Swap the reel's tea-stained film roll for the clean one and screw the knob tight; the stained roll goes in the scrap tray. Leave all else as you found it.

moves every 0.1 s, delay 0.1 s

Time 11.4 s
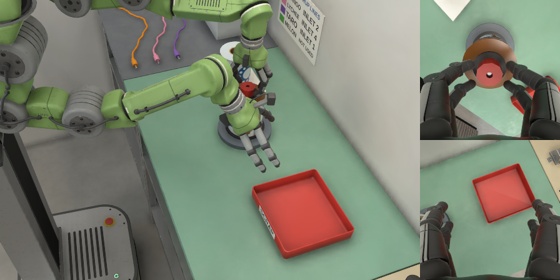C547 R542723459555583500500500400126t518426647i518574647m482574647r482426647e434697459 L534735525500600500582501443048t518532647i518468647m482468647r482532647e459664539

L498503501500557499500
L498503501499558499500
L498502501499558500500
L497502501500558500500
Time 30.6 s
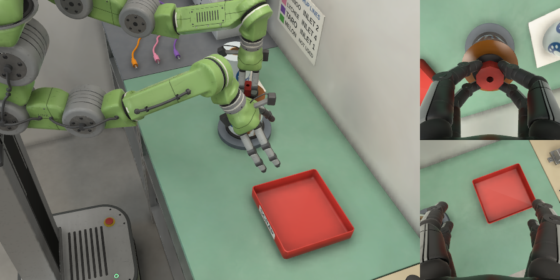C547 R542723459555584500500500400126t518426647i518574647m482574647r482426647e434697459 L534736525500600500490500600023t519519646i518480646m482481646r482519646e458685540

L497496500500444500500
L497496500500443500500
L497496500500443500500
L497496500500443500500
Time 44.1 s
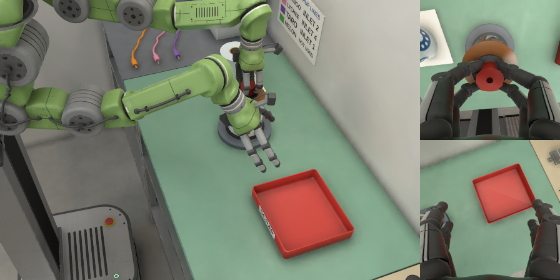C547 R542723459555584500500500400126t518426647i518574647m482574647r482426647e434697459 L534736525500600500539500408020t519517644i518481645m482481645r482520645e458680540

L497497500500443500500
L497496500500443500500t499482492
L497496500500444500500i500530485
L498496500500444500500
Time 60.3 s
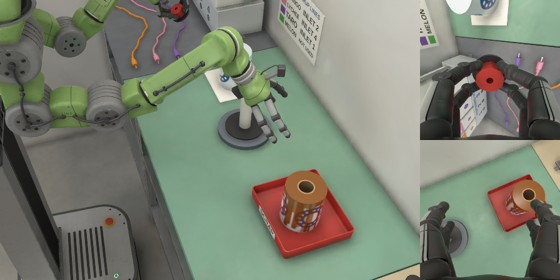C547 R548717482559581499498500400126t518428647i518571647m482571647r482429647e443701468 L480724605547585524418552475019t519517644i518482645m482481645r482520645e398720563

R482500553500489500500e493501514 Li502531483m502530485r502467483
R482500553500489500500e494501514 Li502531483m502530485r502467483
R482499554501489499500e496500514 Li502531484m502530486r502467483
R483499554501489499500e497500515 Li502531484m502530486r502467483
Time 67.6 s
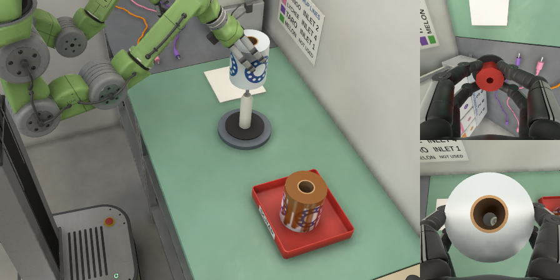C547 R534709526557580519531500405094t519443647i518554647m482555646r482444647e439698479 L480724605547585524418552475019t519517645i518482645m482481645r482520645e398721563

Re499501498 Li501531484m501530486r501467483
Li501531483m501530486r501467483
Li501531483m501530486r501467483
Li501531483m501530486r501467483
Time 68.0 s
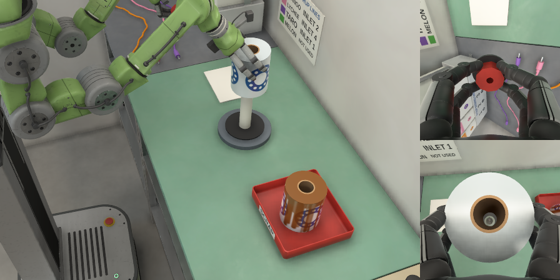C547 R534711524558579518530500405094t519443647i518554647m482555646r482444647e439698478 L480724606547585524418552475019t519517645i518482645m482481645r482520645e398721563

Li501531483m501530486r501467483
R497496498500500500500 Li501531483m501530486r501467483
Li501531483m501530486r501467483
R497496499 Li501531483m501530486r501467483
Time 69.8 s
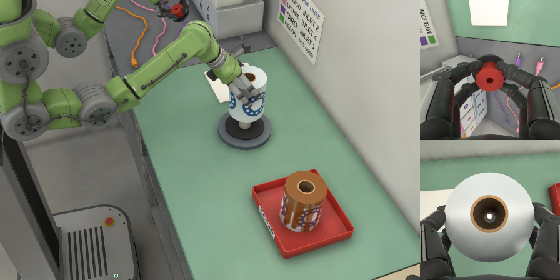C547 R534740525558580518530500404094t519443647i518554647m482555646r482444647e433710475 L480724605547585524418552475019t519517645i518482645m482481645r482520645e398721563

R498529499 Li501531483m501529486r501467483
R498519499 Li501531483m501529486r501467483
R498513499 Li501531483m501529486r501467483
R498508499 Li501531483m501529486r501467483
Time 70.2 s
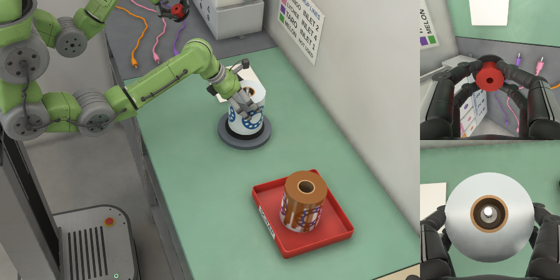C547 R534751525558580518530500404094t519443647i518554647m482555646r482444647e432714474 L480724605547585524418552475019t519517645i518482645m482481645r482520645e398721563

R498502499 Li501531483m501529486r501467483
Li501531483m501529486r501467483
Li501531483m501529486r501467483
Li501531483m501529486r501467483
R499501499t500513501i500476499m500474499r500525500 Li501531483m501529486r501467483
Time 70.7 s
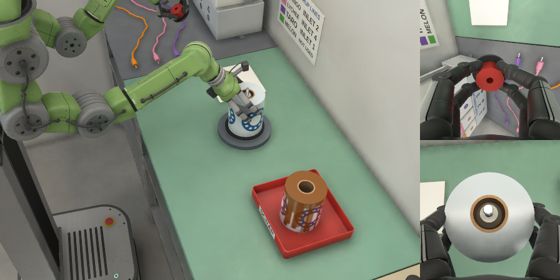C547 R534752525558579518530500405094t519443647i518554647m482555646r482444647e432714474 L480724606547585524418552475019t519517645i518482645m482481645r482520645e398721563

Rt500501500i500498500m500498500r500502500 Li501531483m501529486r501467483
R498500499t500499500i500501500m500501500r500499500 Li501531483m501529486r501467483
R498499498t500499500i500501500m500501500r500499500 Li501531483m501529486r501467483
Rt500499500i500501500m500501500r500498500 Li501531483m501529486r501467483
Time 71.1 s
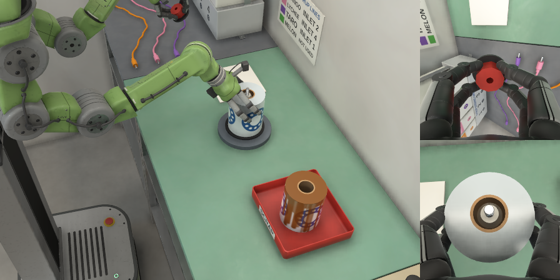C547 R534752525558579518530500405099t519441647i518556646m482558646r482442646e432714475 L480724606547585524418552475019t519517645i518482645m482481645r482520645e398721563

R499498498t500498500i500502500m500502500r500498500 Li501531483m501529486r501467483
R497493498t500493500i500510500m500509500r500492500 Li501531483m501529486r501467483
R492483496t500486499i500515500m500514500r500487500 Li501531483m501529486r501467483
R488471493t500487499r500489500 Li501531483m501529486r501467483
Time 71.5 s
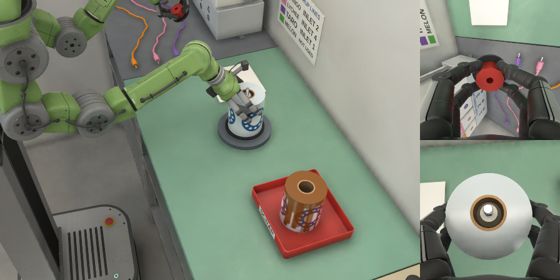C547 R533749524558579518530500404116t519433647i518565647m482565646r482434646e431714474 L480724606547585524418552475019t519517645i518482645m482481645r482520645e398721563

R485461491t500495500m500506500 Li501531483m501529486r501467483
R485456487 Li501531483m501529486r501467483
R487456479499502501500 Li501531483m501529486r501467483
R492464469499504502500t500502500 L503499494500501501500i501531483m501529486r501467483
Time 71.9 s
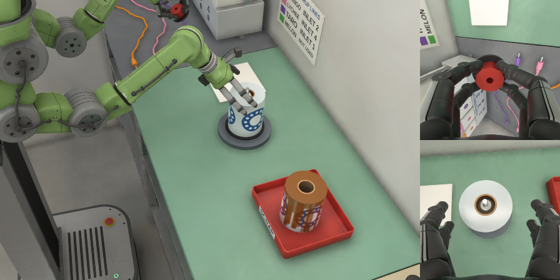C547 R527732519559579518529500404126t519427647i518572646m482572646r482428646e428710472 L480724605547585524418552475019t519517645i518482645m482481645r482520645e398721563

R499477458500506502500 L511499483499502503500i501531483m501529486r501467483
R505488451500507502500 L519499471498503505500i501531483m501529486r501467483
R508493448499507503500 L525498462498503507500i501531483m501529486r501467483
R509494448499508503500 L529498456497504508500i501531483m501529486r501467483
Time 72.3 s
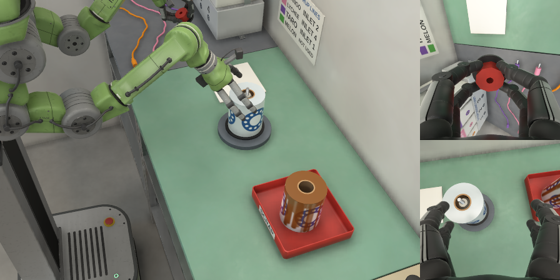C547 R528725500558581513521501402126t519429646i518572646m482572646r482428646e427708467 L487724596542588521414546477019t519517645i518482645m482481645r482520645e404718563

R508495448499508502500 L530498454497504508500i501531483m501529486r501467483
R508495449499508502500 L529499455497505508500i501531483m501529486r501467483
R508494449499507502500 L528498456497505507500i501531483m501529486r501467483
R507495450499507502500 L529498456497505507500i501531483m501529486r501467483
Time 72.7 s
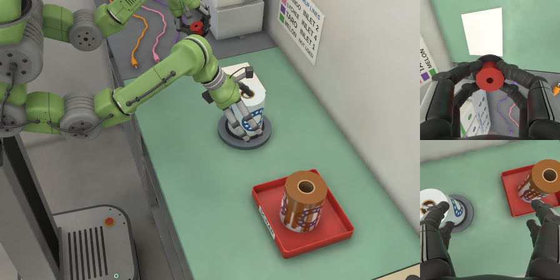C547 R532724479556583506510501401126t519429646i518572646m482572646r482428646e429706463 L499724577532594515408534481019t519517645i518482645m482481645r482520645e417710559

R507495451499507502500 L529498456497504508500i501531483m501529486r501467483
R507495457499507501500 L529499455496504508500i501531483m502529486r501467483
R505496467499506501500e506491493 L530499455496505508500i501531483m502529486r501467483e521489492
R502498479 L530499456496505507500i501531483m502529486r501467483
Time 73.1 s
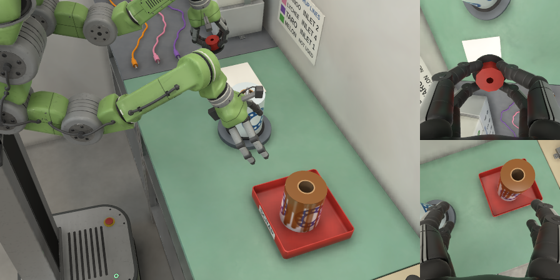C547 R536722461554584501501500400126t519429646i518572646m482572646r482428646e432704459 L512724558521597509404522485019t519517645i518482645m482481645r482520645e431702554

R500498491 L529497457497505508500i501531483m502529486r501467483
R499499498500501500500 L529498457496504508500i501531483m502529486r501467483
L529499457496504507500i501531483m502529486r501467483
L529500458496504507500i501531483m502529486r501467483
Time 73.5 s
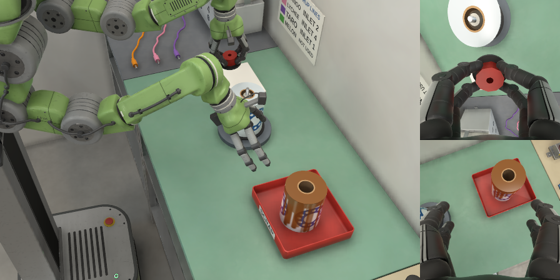C547 R536722458554584500499500400126t519429646i518572646m482572646r482428646e433703459 L524724540509600504401509490019t519517645i518482645m482481645r482520645e447690546

L528501459497505507500i501531483m502529486r501467483
R498499500 L523505466497504505500i501531483m502529486r501467483
L514512479497502502500i501531483m502529486r501467483
L505514491i501531483m502529486r502467483
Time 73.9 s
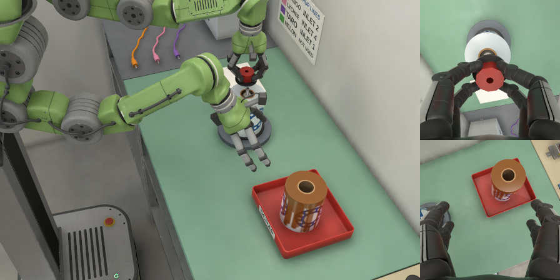C547 R536722458554584500499500400126t519429646i518572646m482572646r482428646e432703459 L534727525499600501400499495019t519517645i518482645m482481645r482520645e459677539

L500509499i502531483m502529486r502467483
Li502531483m502529486r502467483
Li502531483m502529486r502467483
Li502531483m502529486r502467483
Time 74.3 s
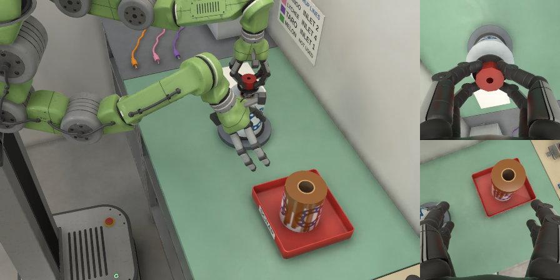C547 R536722458554584500499500400126t519429646i518572646m482572646r482428646e432703459 L534730525500600500400500495019t519517645i518482645m482481645r482520645e459679539

Li502531483m502529486r502467483
Li502531483m502529486r502467483
R499500502 L498499502i502531483m502529486r502467483
L497499503i502531483m502529486r502467483
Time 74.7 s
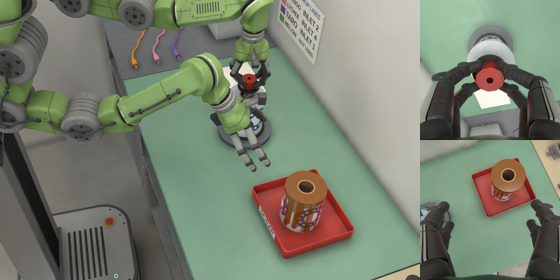C547 R536722458554584500499500400126t519429646i518572646m482572646r482428646e433703459 L535730524500600500400500495019t519517645i518482645m482481645r482520645e459679539

Li502531483m502529486r502467483
Li502531483m502529486r502467483
Li502531483m502529486r502467483
Li502531483m502529486r502467483
L497500501i502531483m502529486r502467483
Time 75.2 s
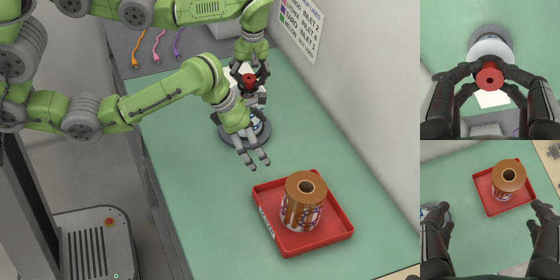C547 R536722459554584500499500400126t519429646i518572646m482572646r482428646e433703459 L534730525500600500400500495019t519517645i518482645m482481645r482520645e459679540

L497501501i502531483m502529486r502467483
L497503502i502531483m502529486r502467483
L498504501i502531483m502529486r502467483
L498505501i502531483m502529486r502467483
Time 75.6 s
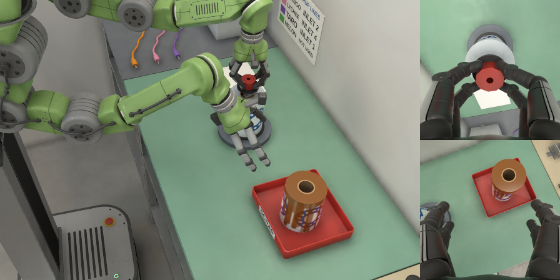C547 R536722459554584500499500400126t519429646i518572646m482572646r482428646e433703459 L534731525500600500400500495019t519517645i518482645m482481645r482520645e459680540

R499499501 L498504501i502531483m502529486r502467483
L498505501i502531483m502529486r502467483
L498505501i502531483m502529486r502467483
L498504501i502531483m502529486r502467483
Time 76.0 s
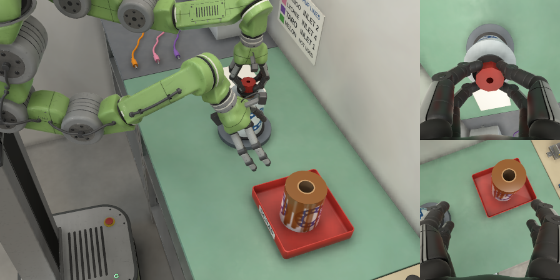C547 R536722459554584500499500400126t519429646i518572646m482572646r482428646e433703459 L534734525500600500400500495019t519517645i518482645m482481645r482520645e458681540

L497504501i502531483m502529486r502467483
L497505501i502531483m502529486r502467483
L498505501i502531483m502529486r502467483
L498503501i502531483m502529486r502467483
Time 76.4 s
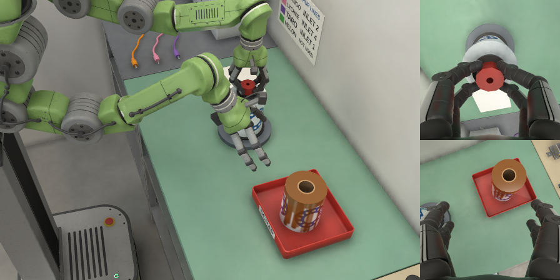C547 R536722459554584500499500400126t519429646i518572646m482572646r482428646e433703459 L534736525500600500400500495019t519517645i518482645m482481645r482520645e458682540

Li502531484m502529486r502467483
Li502531483m502529486r502467483
Li502531483m502529486r502467483
L498501501500501500500i502531483m502529486r502467483
L498501501500517500500i502531483m502529486r502467483
L498501501500539500500i502531483m502529486r502467483
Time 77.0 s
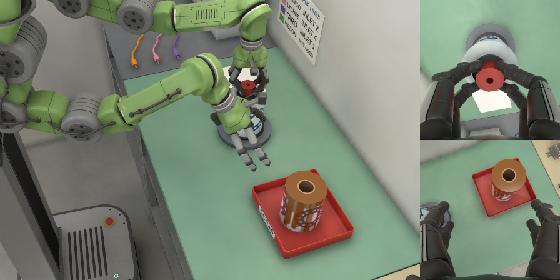C547 R536722459554584500499500400126t519429646i518572646m482572646r482428646e433703459 L534736525501600500400501498019t519516644i518482645m482481645r482520645e458682540

L498501501500553500500i502531483m502529486r502467483
L498501501500558500500i502531483m502529486r502467483
L498501501500558500500i502531483m502529486r502467483
L498501501501559500500i502531483m502529486r502467483
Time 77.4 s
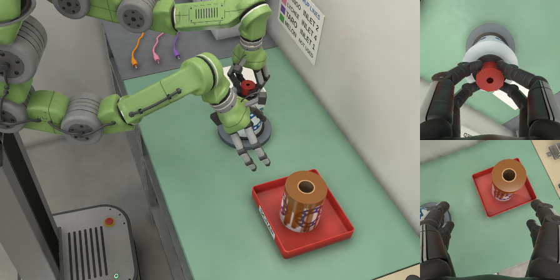C547 R536722459554584500499500400126t519429646i518572646m482572646r482428646e433703459 L534736525500600499424501565019t519517644i518482645m482482645r482520645e458681540

L498501501501558500500i502531483m502529486r502467483
L499501501500558500500i502531483m502529486r502467483
L499501501500558500500i502531483m502529486r502467483
L499501501500558500500i502531483m502529486r502467483
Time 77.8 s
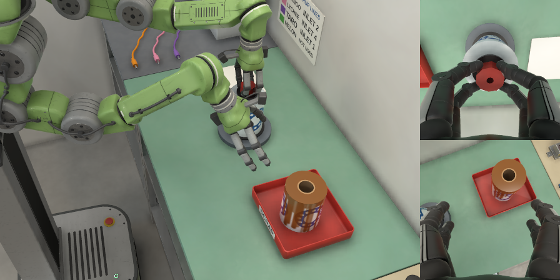C547 R536722459554584500499500400126t519429646i518572646m482572646r482428646e433703459 L534736525500600500496500600019t519517644i518482645m482482645r482520645e458678540

L499501500500559500500i502531483m502529486r502467482
L499501500500558500500i502531483m502529486r502467482
L499501500500559499500i502531483m502529486r502467482
L499501500500559499500i502531483m502529486r502467483
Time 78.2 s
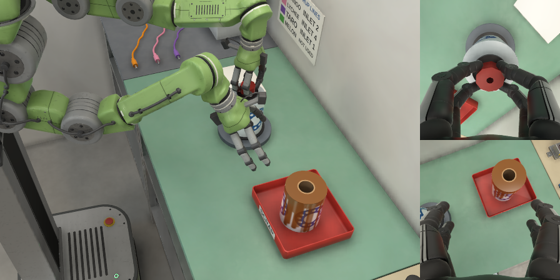C547 R536722459554584500499500400126t519429646i518572646m482572646r482428646e433703459 L534736525500600500570500571019t519516644i518482645m482482645r482520645e458675540

L499500500500559499500i502531483m502529486r502467483e501499500
L499500500500558500500t498484493i502531483m502529486r502467483
L498500500500558500500i502532483m502529486r502467483e500502500
Re500498500 L498500500500558499500i502532483m502529486r502467483e500504500
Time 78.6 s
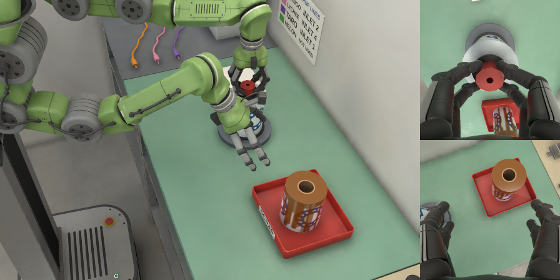C547 R536722459554584500499500400126t519429646i518572646m482572646r482428646e433704459 L534736525500600500600500497019t519516644i518481645m482482645r482520645e458674540

L498500500500558499500i502531483m502529486r502467483
L498500500500558500500i502531483m502529486r502467483e500498500
L498500500500558500500i502532483m502529486r502467483
L498500500500558500500i502531483m502529486r502467483
